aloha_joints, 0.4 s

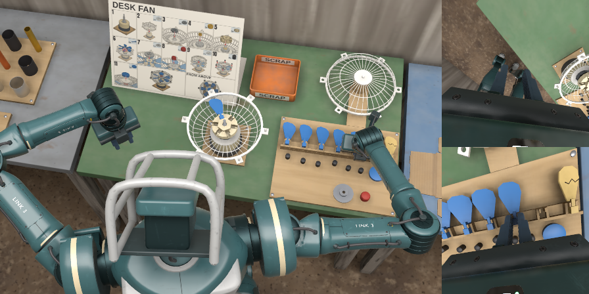R joints 98 100 -117 106 -106 56 30, 358 -541 40, 29 -9 -95, -33 -94 -1, 11. L joints 117 37 -106 111 -70 84 -91, 406 125 228, 1 1 -100, 33 -94 0, 29. Torso joints 383. Base. Camera -296 -85 1574, 43 -3 -90, -15 -99 -4
[2.051, 0.638, -1.852, 1.930, -1.217, 1.459, -1.584, 0.27, 1.713, 1.753, -2.047, 1.852, -1.850, 0.979, 0.531, 0.10, 0.383, 0.000, 0.000, 0.000]

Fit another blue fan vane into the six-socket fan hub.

[2.050, 0.638, -1.853, 1.931, -1.218, 1.458, -1.585, 0.26, 1.787, 1.778, -2.025, 1.896, -1.854, 1.075, 0.543, 0.00, 0.383, 0.000, 0.000, 0.000]
